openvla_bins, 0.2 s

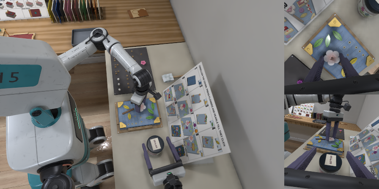R 64 222 799, -27 -65 71, 96 -22 16, 105. L -8 61 947, -3 50 87, -45 77 -46, 53. Base. Camera 898, 3 -49 -87

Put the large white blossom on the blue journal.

128 128 128 128 128 128 208 127 132 133 128 128 128 94 128 128 128
